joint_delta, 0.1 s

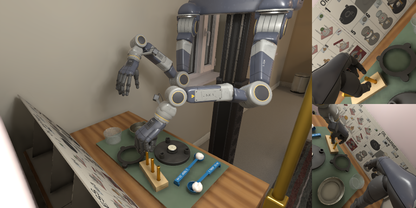R joints -19 30 36 108 10 -102 -39, 501 -198 1075, 5 2 -100, 90 43 6, 96, tips 15 -12 123, 21 106 124, 4 106 125, -13 107 122, -28 104 102. L joints 11 43 -52 61 21 -55 19, 621 42 920, 0 0 -100, -95 30 0, 11, tips 15 -29 124, 16 -66 125, 6 -44 74, -10 -40 65, -21 -39 59. Torso joints 716. Base. Camera 971 484 1364, -62 -67 -41, -73 68 -2

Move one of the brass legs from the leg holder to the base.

L498493500490495515500495t500497500i500504499m500500501r500500501l500500501 B500500500
